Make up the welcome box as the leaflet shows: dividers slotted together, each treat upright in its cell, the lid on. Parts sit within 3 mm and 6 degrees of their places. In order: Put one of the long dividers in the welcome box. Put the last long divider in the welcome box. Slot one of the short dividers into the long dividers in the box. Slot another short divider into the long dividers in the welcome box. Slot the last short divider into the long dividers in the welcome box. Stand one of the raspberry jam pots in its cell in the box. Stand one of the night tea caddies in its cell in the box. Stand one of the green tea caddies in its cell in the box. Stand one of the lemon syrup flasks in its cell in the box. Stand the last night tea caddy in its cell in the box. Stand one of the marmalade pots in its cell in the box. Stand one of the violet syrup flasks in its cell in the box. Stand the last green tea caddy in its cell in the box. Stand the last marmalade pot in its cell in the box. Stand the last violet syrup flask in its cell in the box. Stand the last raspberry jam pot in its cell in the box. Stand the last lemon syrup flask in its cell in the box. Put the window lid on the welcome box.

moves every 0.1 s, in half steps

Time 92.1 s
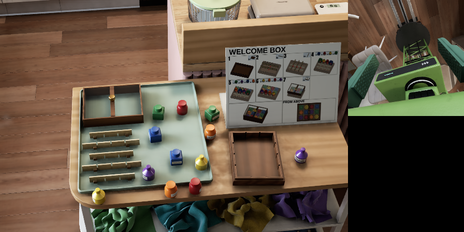C546 R705748456500600500500500600104e778596455

hold
B502500498
B509500492
B519500484
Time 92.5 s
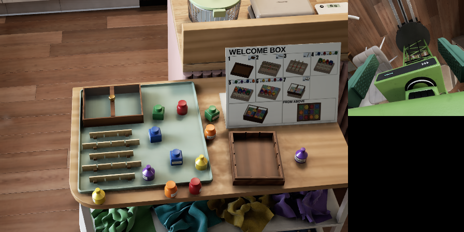C546 R704748457500600500501500600104e777596455

B528500476
B537501469
B545502462
B552504456
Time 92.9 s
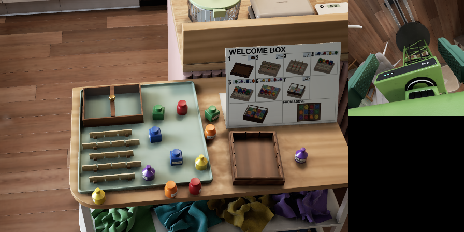C546 R686748465500600500511500599104e762596456

B557506452
B562508448
B565511445
B567515443
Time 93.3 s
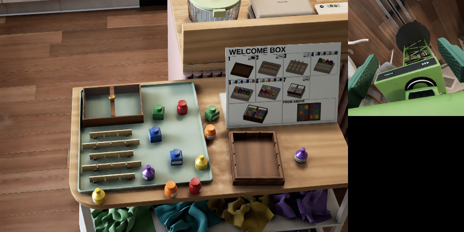C546 R662748478500600500527500596104e736596457

B567518442
B566520443
B562522445
B557523448
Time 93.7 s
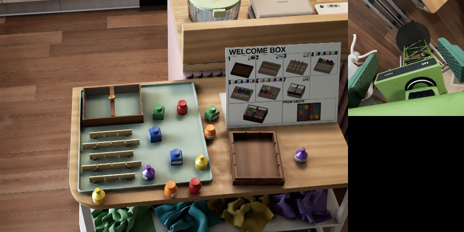C546 R639749490500600500543500590104e708596458

B552523452
B546523457
B538521463
B531518470
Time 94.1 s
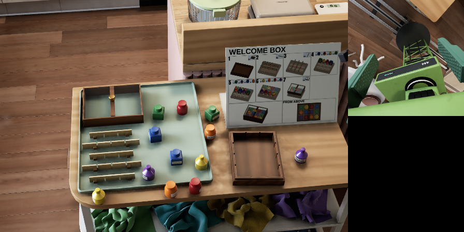C546 R623749498501600500554500584104e687596458

B523514477
B515510484
B507505492
hold
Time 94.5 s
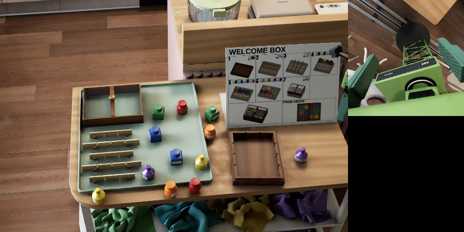C546 R619748501500600500557500582104e679596458

hold
hold
hold
hold
R466504511500498500460
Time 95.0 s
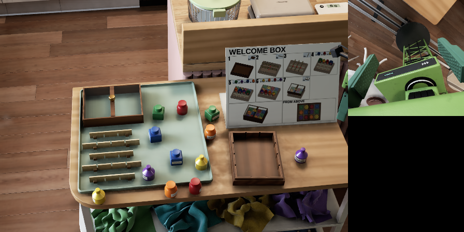C546 R619748501500600500557500582104e679596458

R430510521500496500460
R403516530500494500460
R396514533500494500460
R394514534500494500460
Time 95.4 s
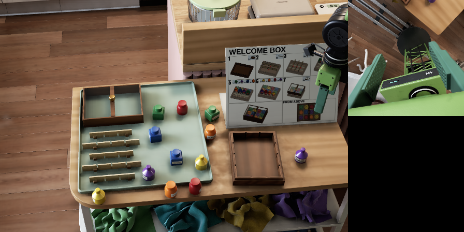C546 R601751506501600500554500584067e663598468

R390516536500494500467
R390516533500492503500
R391514532500492503500
R392514534500494503500
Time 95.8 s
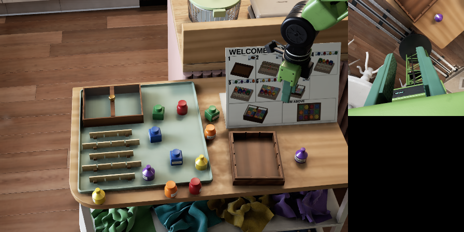C546 R578754514501600500549500587034e643603477

R390516536500494500500
R393516533500494500500
R392514534500494503500
R392514534500492503500
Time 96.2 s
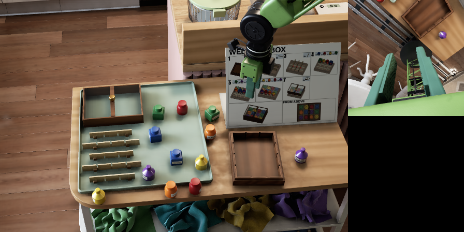C546 R554757521501600499545500589034e625611485

R392514534502492501500
R392516534502494501500
R393516533500494503500
R393516533500494503500
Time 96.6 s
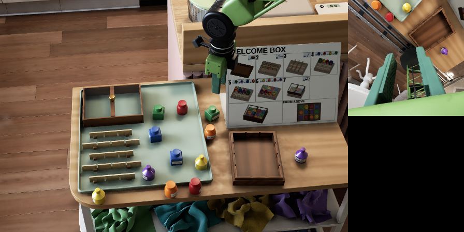C546 R534760528501600500541500591034e608620491

R390516533500492500500
R391518532500492500500
R391520532500492503500
R393522530500492503500
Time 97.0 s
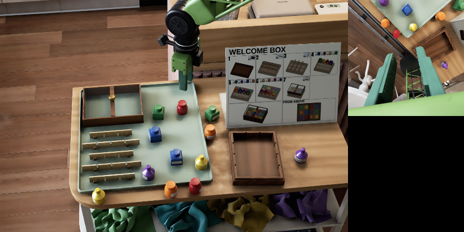C546 R508764535501600500535500594034e591632497

R392524527502490501500
R390526523502488501500
R392528522502488501500
R393532520500486503500
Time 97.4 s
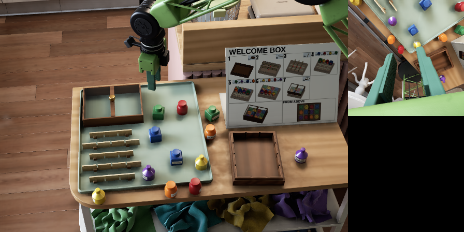C546 R484769541501600500528500596034e575647501

R392538514499484502500
R395544507500480500500
R399552499502478501500
R407564486500472503500
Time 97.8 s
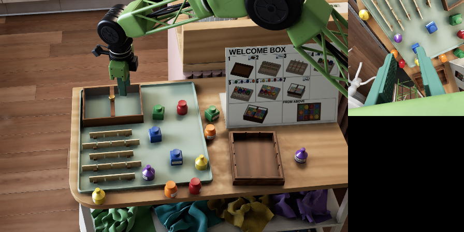C546 R462779542501600500514500599034e558666504

R424572471500468503500
R449574458500468503500
R474566452500470503500
R492538468502482501500
